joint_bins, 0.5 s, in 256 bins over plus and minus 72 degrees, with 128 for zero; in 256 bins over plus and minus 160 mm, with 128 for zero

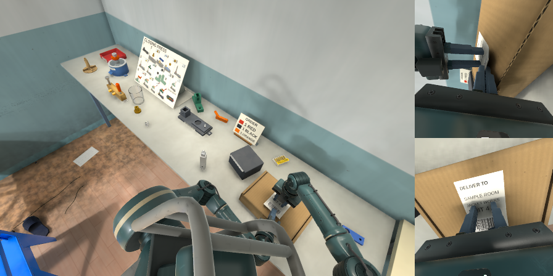R joints 85 8 -98 67 89 -80 60, 527 -9 93, 0 0 -100, -1 -100 0, 30. L joints 46 4 -91 96 -26 -107 -1, 465 -18 92, 92 25 -30, -31 1 -95, 0. Torso joints 486. Base. Camera 46 -2 931, 45 45 -78, 74 -67 4

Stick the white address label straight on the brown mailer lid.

128 128 128 128 128 128 128 70 128 128 129 129 129 128 127 28 128 128 128 128
